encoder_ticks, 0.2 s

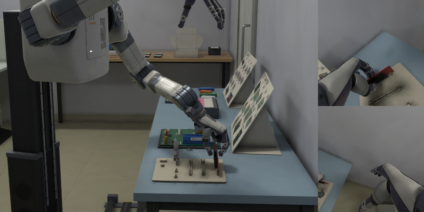R joints 112 18 -78 112 -100 102 -89, 451 17 1336, 0 0 -100, 100 0 0, 96, tips 15 -12 123, 21 106 124, 4 106 125, -13 107 122, -28 104 102. L joints 10 46 -44 113 3 -68 68, 464 244 875, 3 0 -100, -97 -22 -3, 20, tips 15 -29 124, 23 -65 125, 6 -64 125, -10 -41 66, -21 -39 60. Torso joints 844. Base. Camera 749 -1410 1431, -28 93 -23, 96 29 0
3326,2255,1160,3320,905,3206,1037,96,15,-12,123,21,106,124,4,106,125,-13,107,122,-28,104,102,2162,2570,1543,3337,2084,1272,2826,20,15,-29,124,23,-65,125,6,-64,125,-10,-41,66,-21,-39,60,844,0,0,2048

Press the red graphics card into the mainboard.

3326,2254,1160,3320,905,3206,1037,96,15,-12,123,21,106,124,4,106,125,-13,107,122,-28,104,102,2154,2564,1540,3322,2070,1288,2831,13,15,-33,124,23,-60,125,6,-59,125,-10,-41,66,-21,-39,60,845,0,0,2048
